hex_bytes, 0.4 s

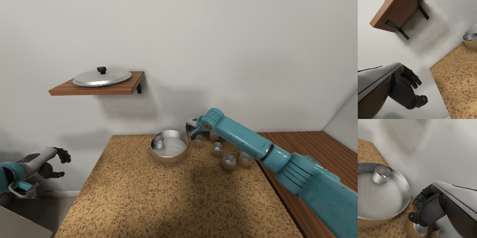R 62 450 483, -6 99 9, -33 -11 94, 20, tips 15 30 124, 21 65 125, 4 65 125. L -406 392 261, -5 95 30, 17 30 -94, 31, tips 15 -24 124, 21 -70 126, 4 -70 125. Base. Head -3 35. Camera 1324, 0 58 81, 100 0 0

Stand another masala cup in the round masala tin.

62776488A80E7AC873C92800800800800800800800800800800800800800800800AEA800800800800800800800800800800800800800800
